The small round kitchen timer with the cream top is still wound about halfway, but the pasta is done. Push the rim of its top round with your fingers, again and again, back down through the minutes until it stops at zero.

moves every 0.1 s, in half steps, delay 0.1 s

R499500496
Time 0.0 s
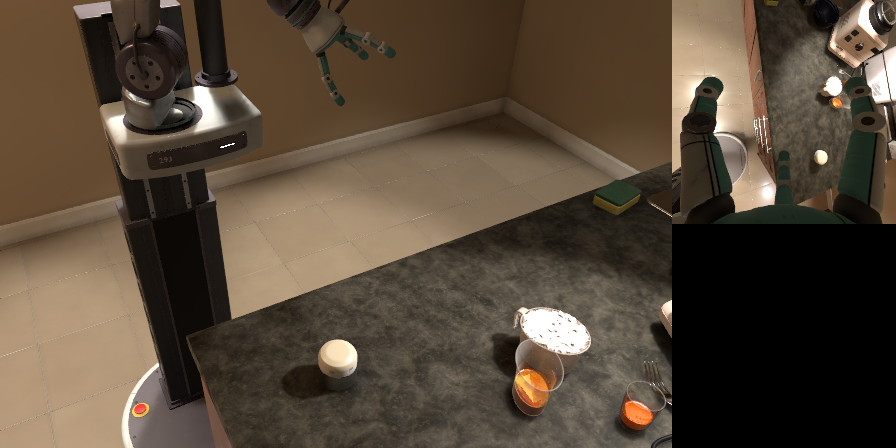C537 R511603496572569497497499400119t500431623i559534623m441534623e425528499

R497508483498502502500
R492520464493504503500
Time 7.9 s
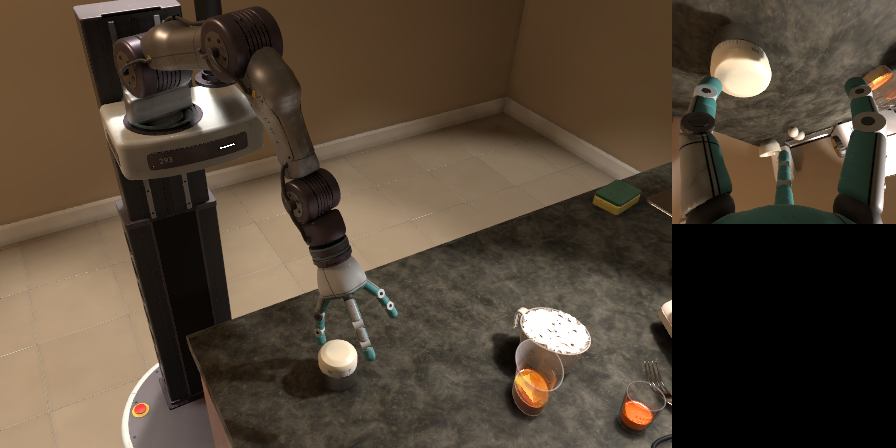C537 R509671405532588466587459475119t500431623i559534623m441534623e467575449

R472492463533600463500
R465498470533600461500
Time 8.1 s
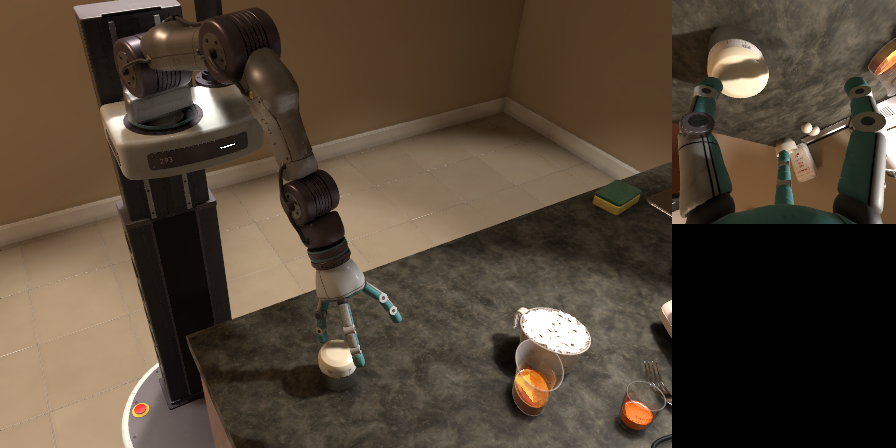C537 R508670401531588465569453444119t500431623i559534623m441534623e465575447

R457510478533602461500
R457518489529594462500
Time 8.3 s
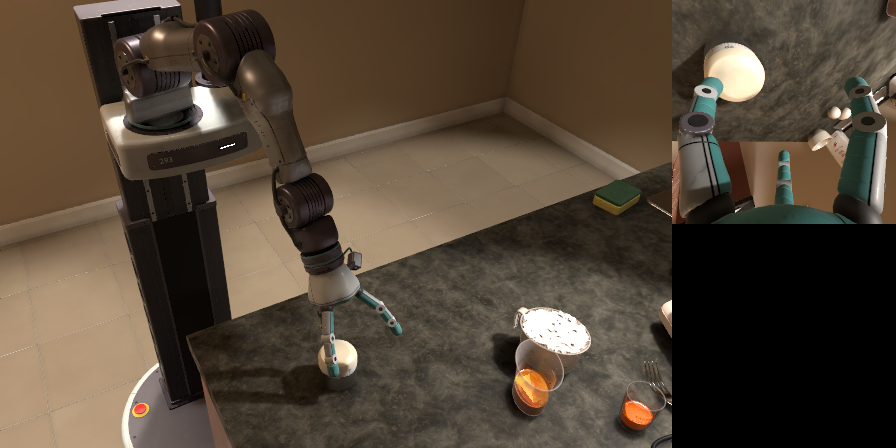C537 R504670398530588464538454420119t500432623i559534623m441534623e463575446

R469524493519562475500
R485524495
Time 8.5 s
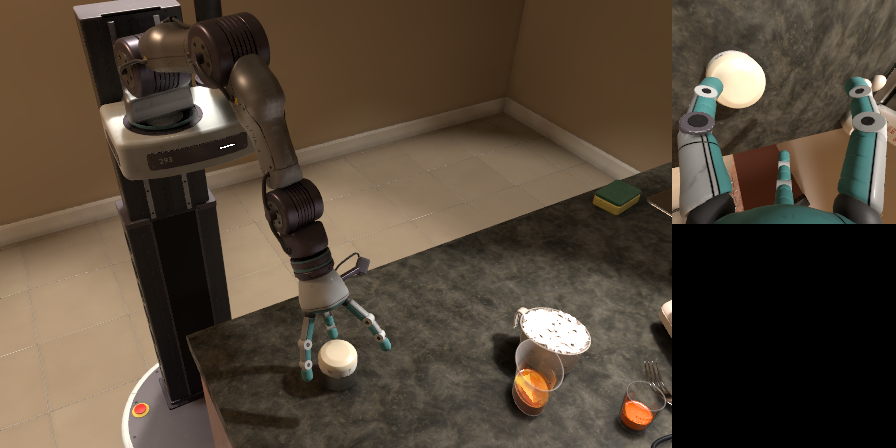C537 R500672397530588463505460409119t500431623i559534623m441534623e462576445

R494520497502504498500
R498516498500496502500t500501501
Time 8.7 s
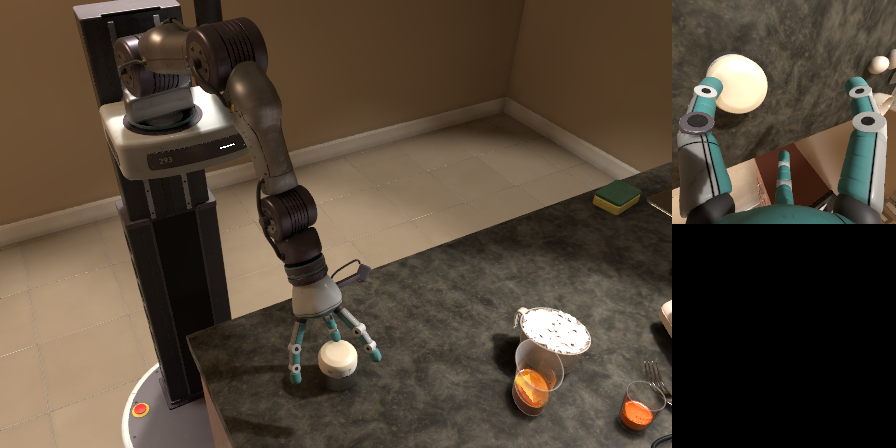C537 R500674397529588462499461408119t500430622i559534623m441534623e463578444

R507512497490474510500
R517506497482448519500
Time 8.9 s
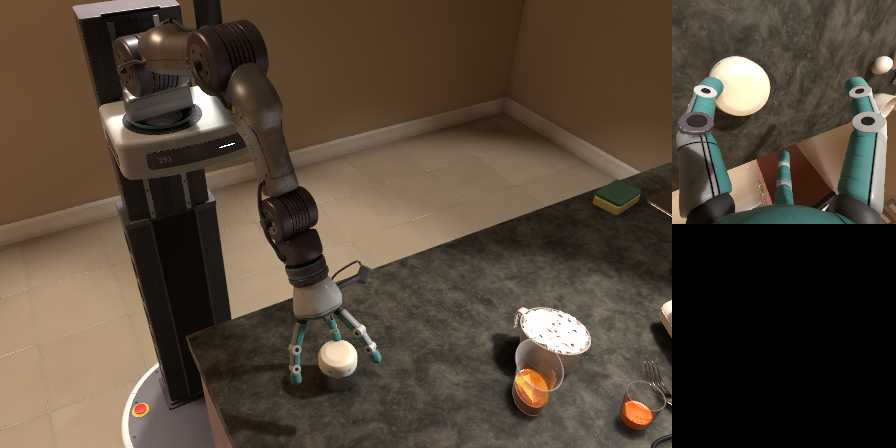C537 R500675398529588463501461408119t500432623i559534623m441534623e463578444

R520506499478434525500
R518508501476430524500t500498500
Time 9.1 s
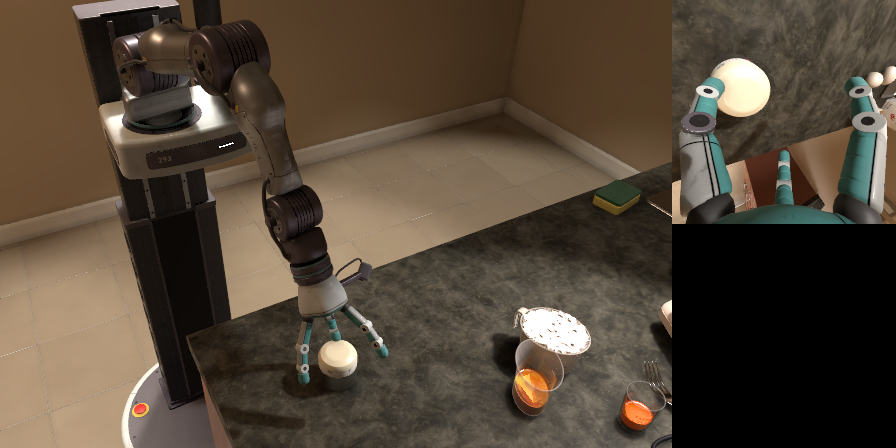C537 R503674399529589465523457412119t500433623i559534623m441534623e465579445

R515510507474428524500
R517512509472428524500
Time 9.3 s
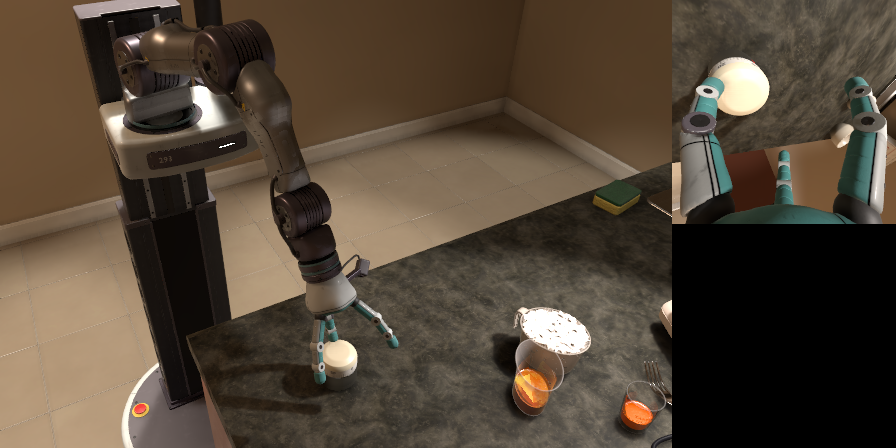C537 R506673400530589465546455424119t500432623i559534623m441534623e466579446

R516514513472428522500t500498500
R514516515474430522500
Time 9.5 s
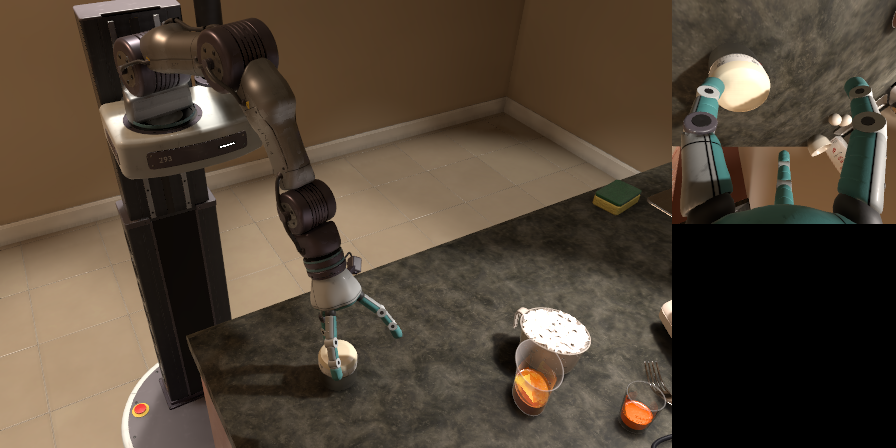C537 R507673402530589466567455441119t500432623i559534623m441534623e466578447

R511518516477440518500
R512520514480450513500
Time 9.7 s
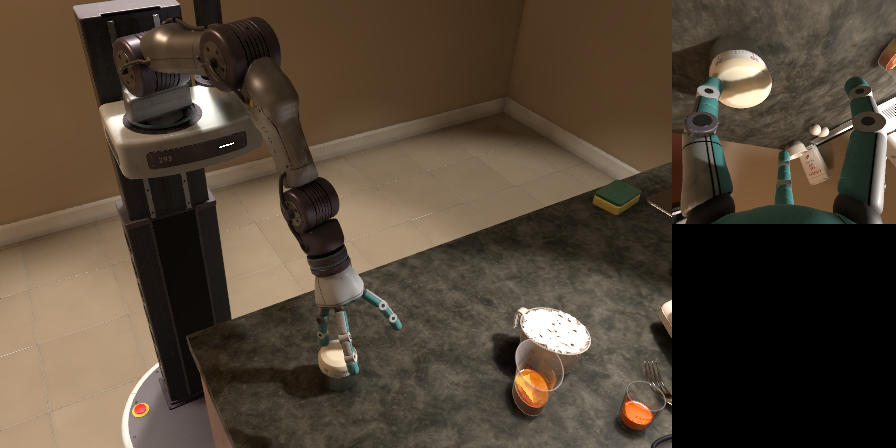C537 R508674403531589467582458462119t500432624i559534623m441534623e467578448

R510518514482460509500t500498499
R508516512487470506500
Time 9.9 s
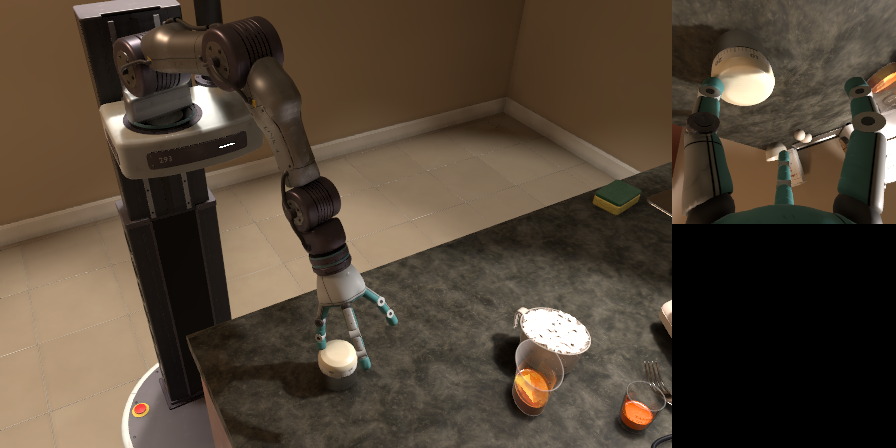C537 R509674405531589467590461480119t500430623i559534623m441534623e468578448

R507508507492482501500
R503494505t500502500
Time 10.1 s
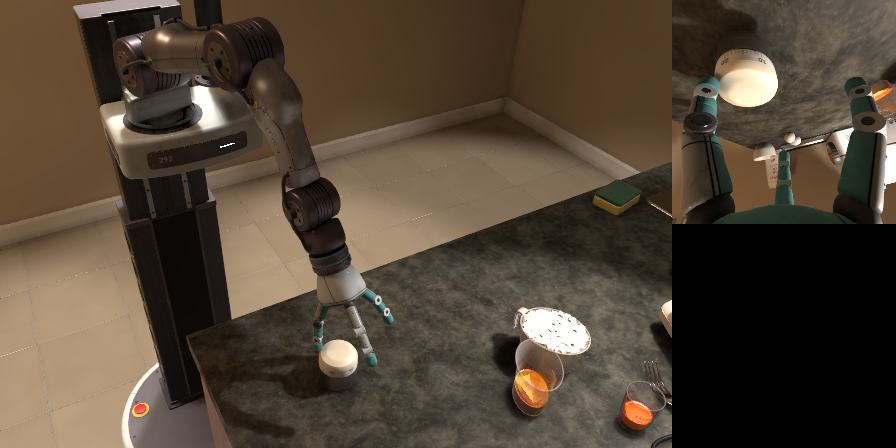C537 R509676406532589467592462487119t500428622i559534623m441534623e468579448

R499478504498498498500
R497470504t500503501
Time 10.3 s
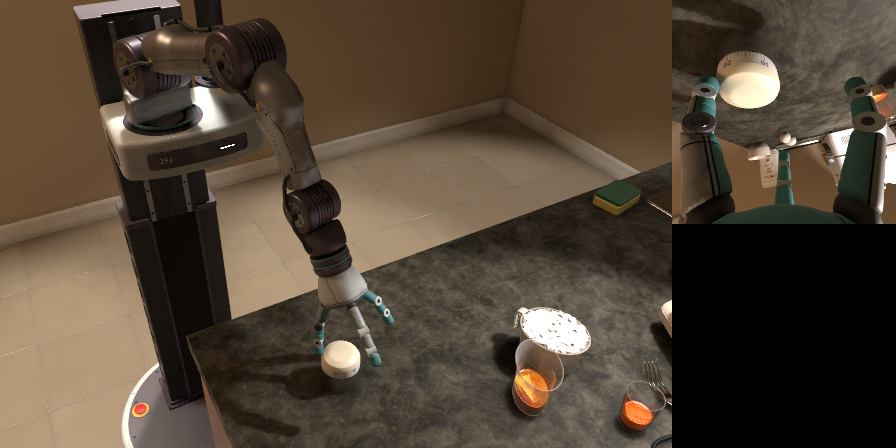C537 R510675406533588466592462488119t500429622i559534623m441534623e468577449

R497476504
hold
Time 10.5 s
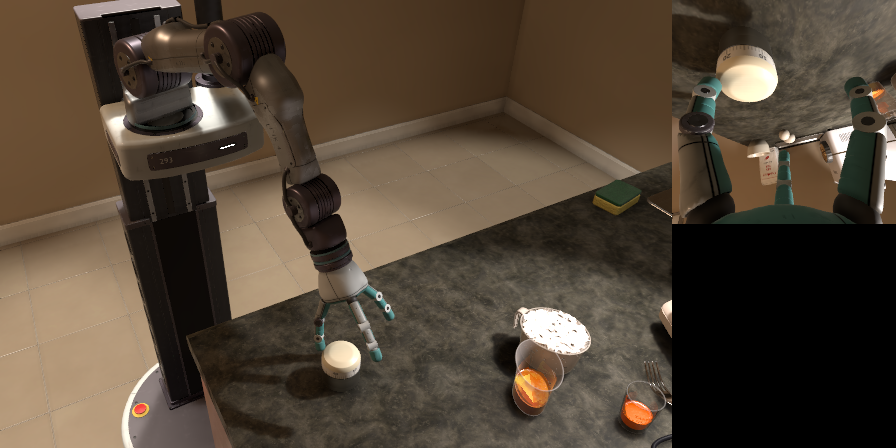C537 R510672406533588466592462489119t500431623i559534623m441534623e467575450

hold
R496500499
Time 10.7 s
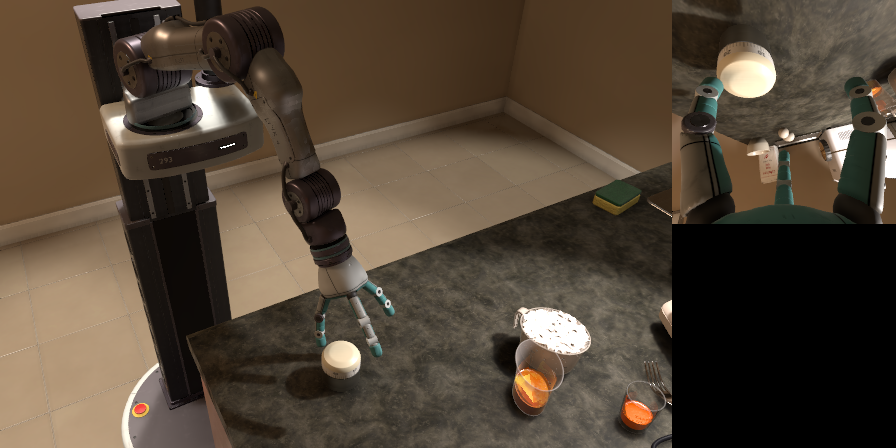C537 R510671406533588466592461489119t500432623i559534623m441534623e467575450

hold
hold
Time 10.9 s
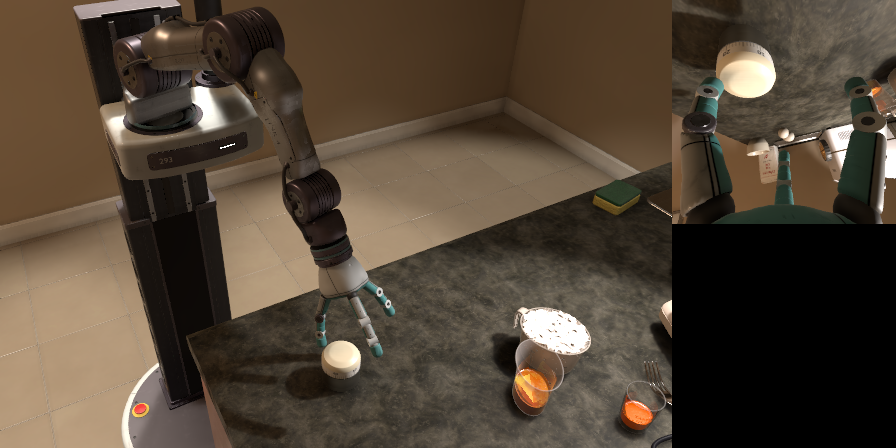C537 R510672406533588466592461489119t500432623i559534623m441534623e467575450

R491474507
R483448517
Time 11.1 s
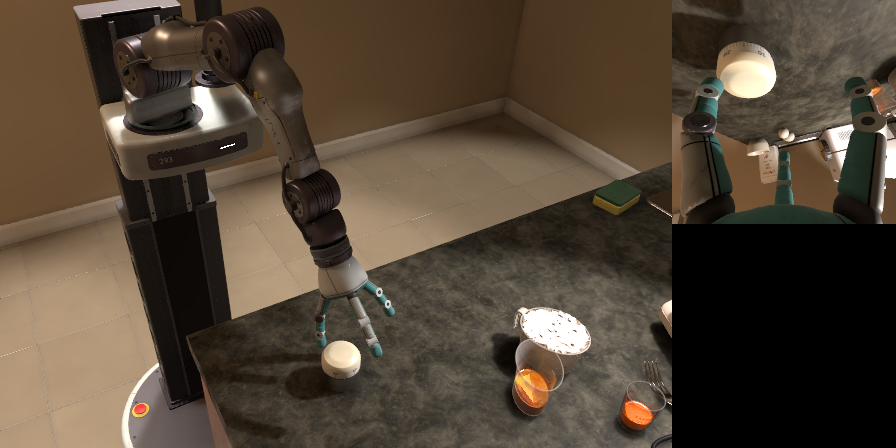C537 R509670406533588466592461489119t500432623i559534623m441534623e467574450

R462424542
R444416563500498500500
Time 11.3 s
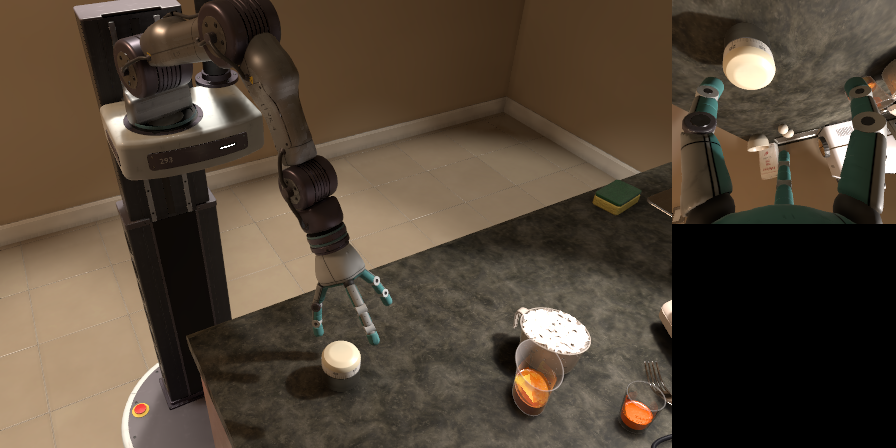C537 R507663410533588466591461489119t500432623i559534623m441534623e465566453

R437420572
R439432569500498500500
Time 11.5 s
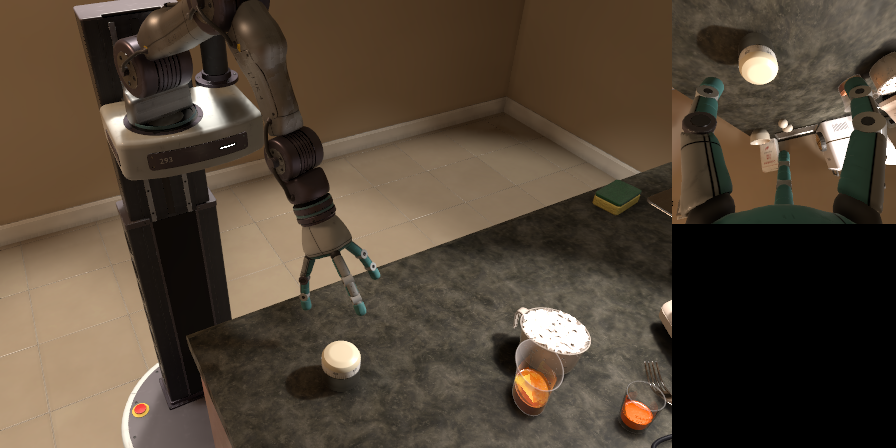C537 R501654418534588466591461490119t500432623i559534623m441534623e460556458

R452450553500498500500
R468464535
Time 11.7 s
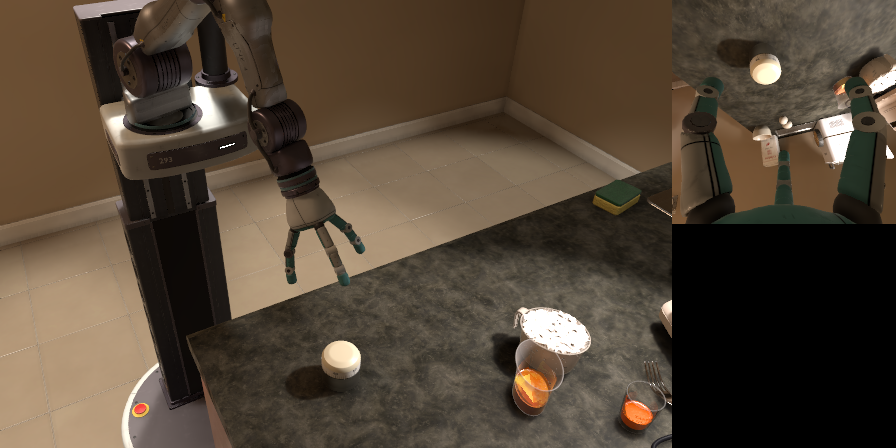C537 R496649424534588466591460490119t500432623i559534623m441534623e456549462

R483480515
R491492505
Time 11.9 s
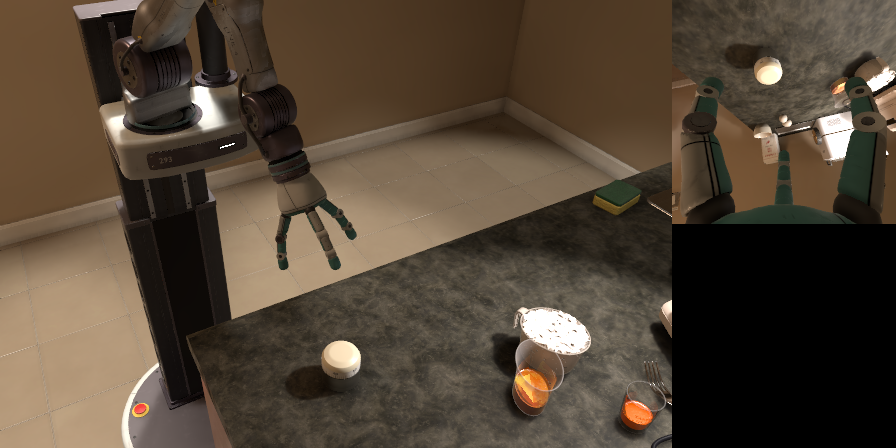C537 R494647426534588466591461491119t500432623i559534623m441534623e454547464

hold
hold
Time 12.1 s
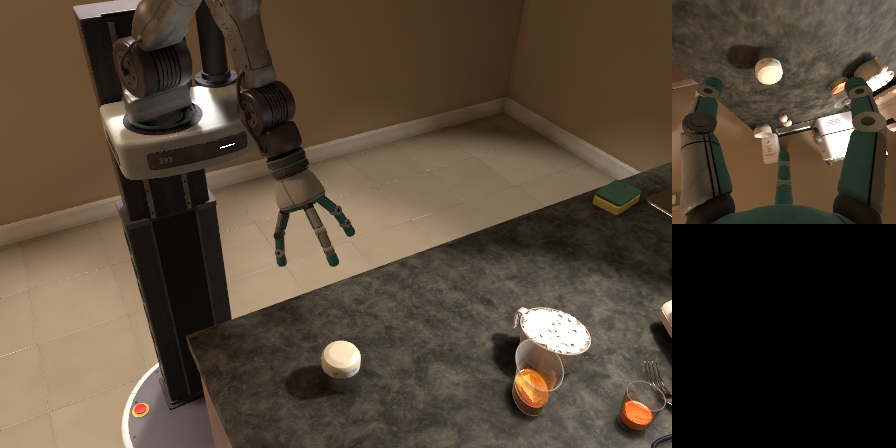C537 R494646426534588466592461491119t500432623i559534623m441534623e454547464

hold
hold
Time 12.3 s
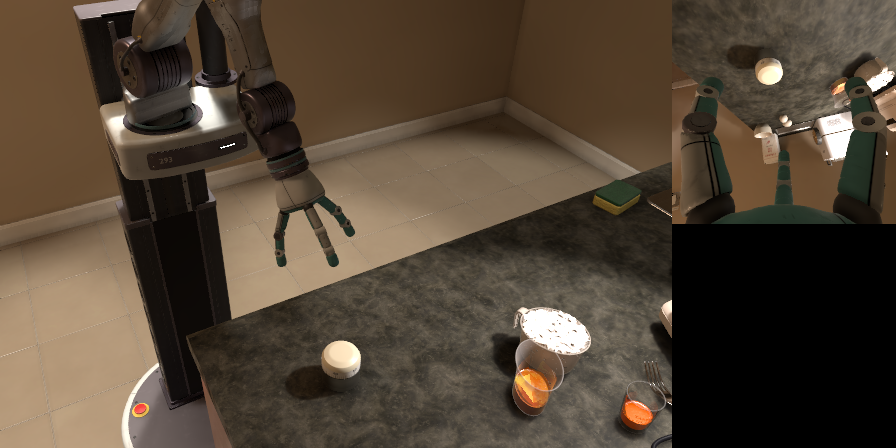C537 R494646426534588466592461491119t500432623i559534623m441534623e454547464

hold
R496500497
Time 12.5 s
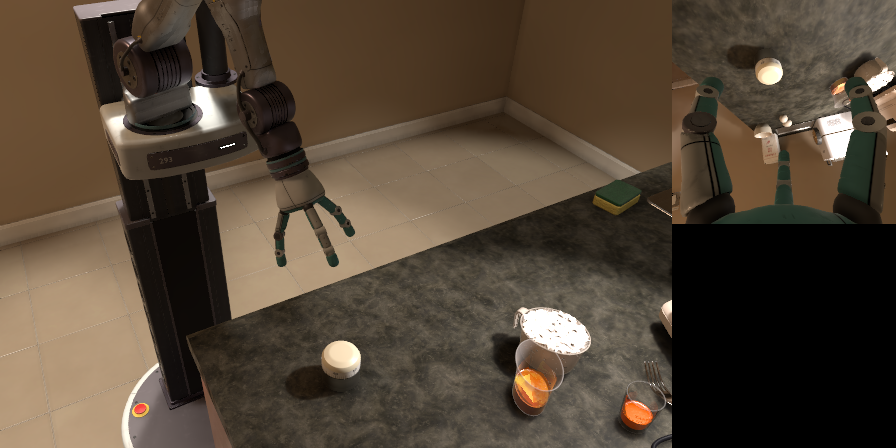C537 R494646426534588466592461491119t500432623i559534623m441534623e454547464

hold
hold
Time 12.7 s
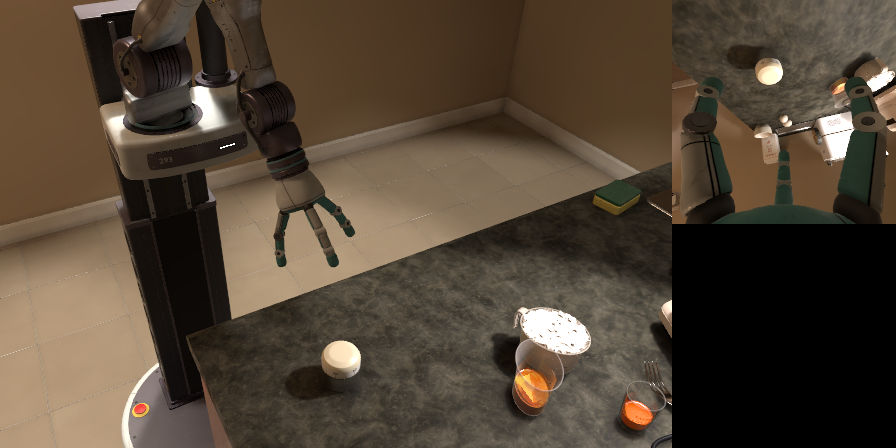C537 R494647426534588466592461490119t500432623i559534623m441534623e454547464

hold
hold
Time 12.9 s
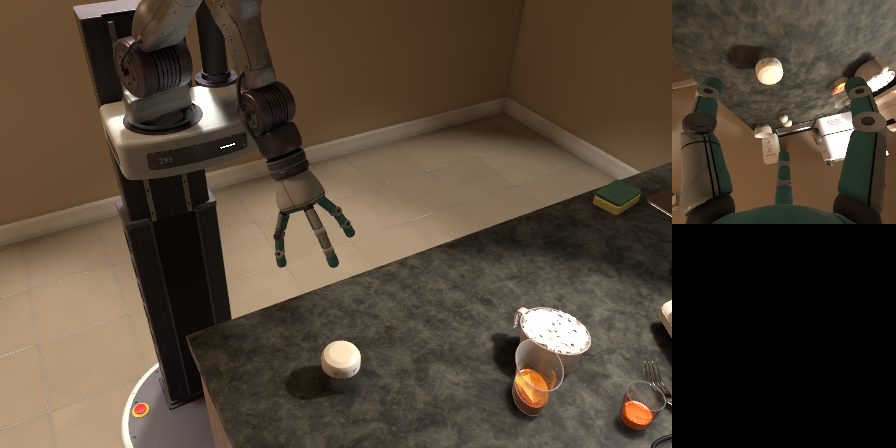C537 R494647426534588466592461490119t500432623i559534623m441534623e454547464

hold
hold
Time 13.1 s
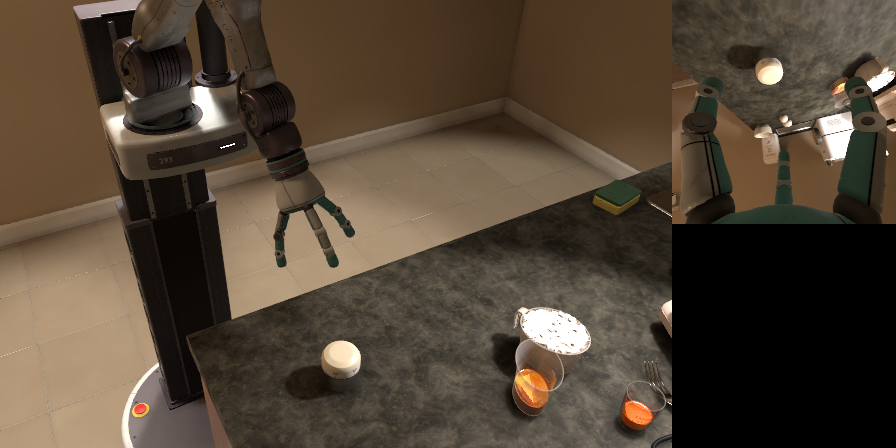C537 R494647426534588466592461490119t500432623i559534623m441534623e454547464

R498500500
hold
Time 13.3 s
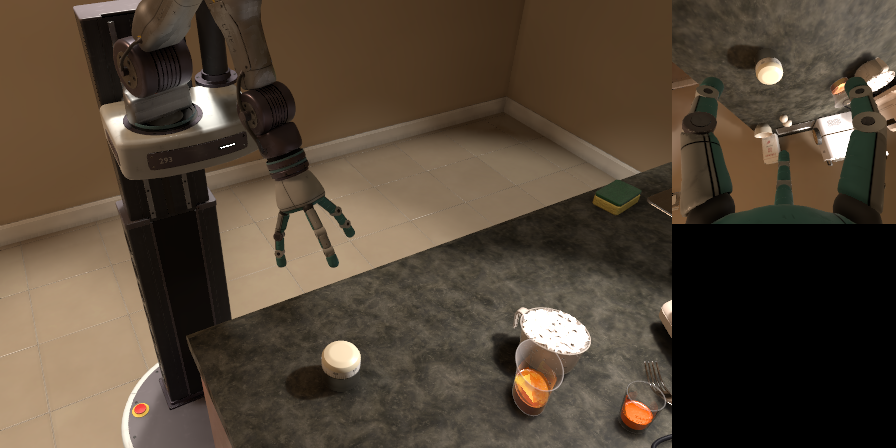C537 R494647426534588466592461490119t500432623i559534623m441534623e454547464

hold
hold
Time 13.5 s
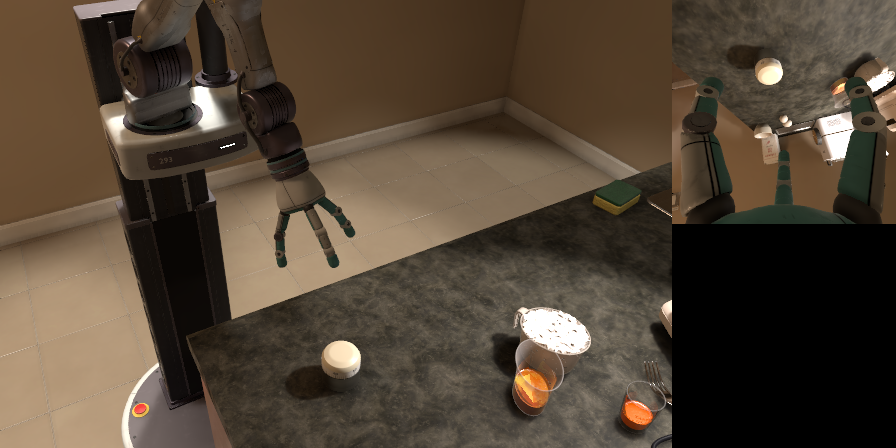C537 R494647426534588466592461490119t500432623i559534623m441534623e454547464

hold
hold
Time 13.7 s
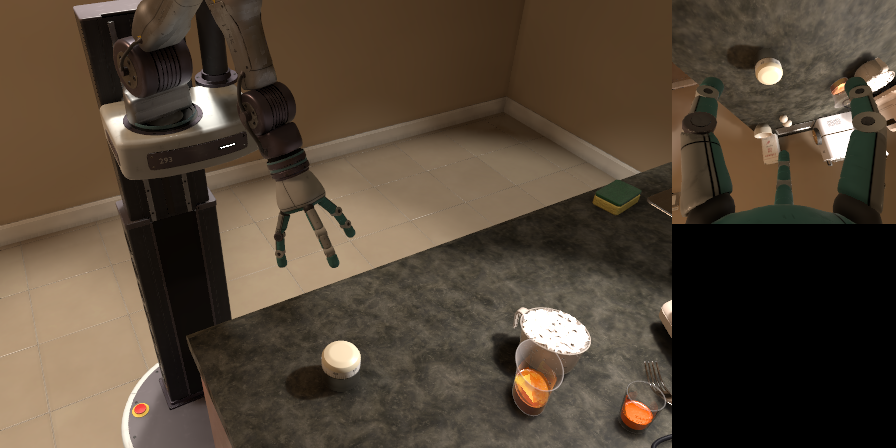C537 R494647426534588466592461490119t500432623i559534623m441534623e454547464

hold
hold
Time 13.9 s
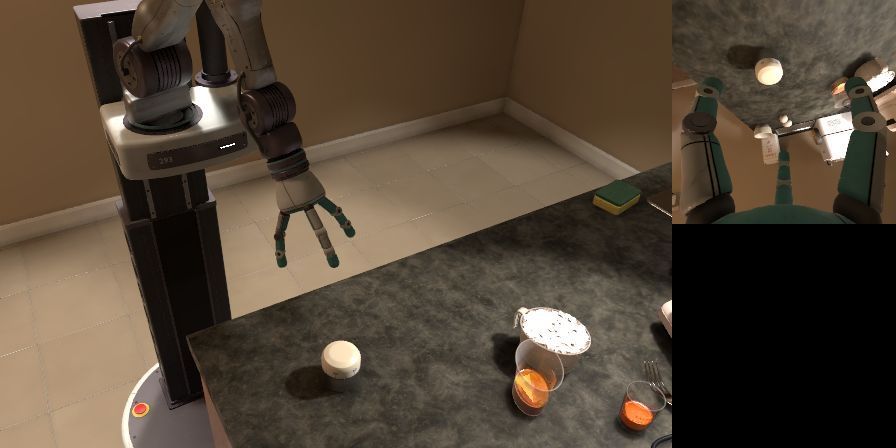C537 R494647426534588466592461490119t500432623i559534623m441534623e454547464

hold
hold
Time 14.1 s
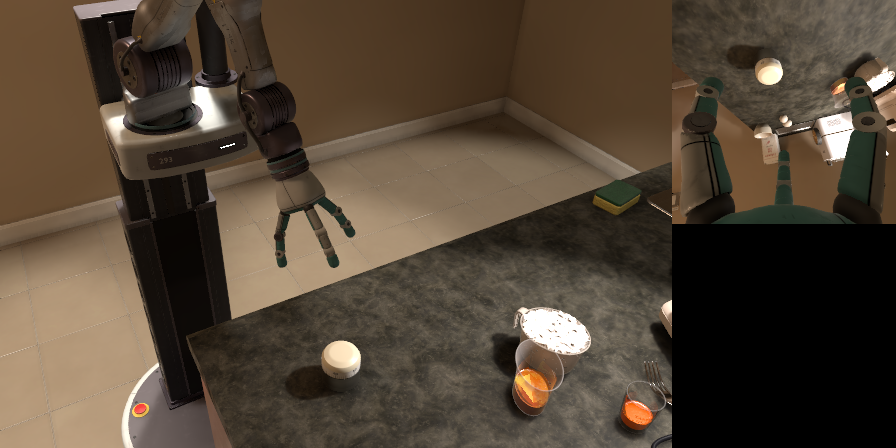C537 R494647426534588466592461490119t500432623i559534623m441534623e454547464

done
